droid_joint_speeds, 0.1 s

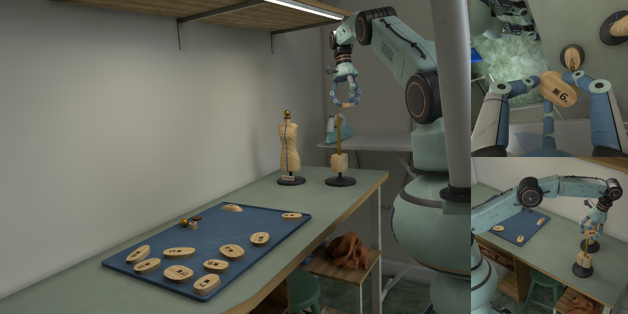R joints 53 48 44 5 102 -2, 349 -464 328, -18 23 -96, 60 -75 -29, 46, tips 0 -26 145, 30 14 146, -30 15 146. Torso joints 295. Base. Camera -129 950 419, 58 -79 -19, -81 -58 -9

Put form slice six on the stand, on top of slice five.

[-0.04, 0.41, -0.79, 0.03, 0.41, 0.14, 0.78, 0.000, 0.000, 0.000, 0.000, 0.000, 0.000, 0.000, 0.000, 0.000, 0.000, 0.000, 0.000, 0.00]
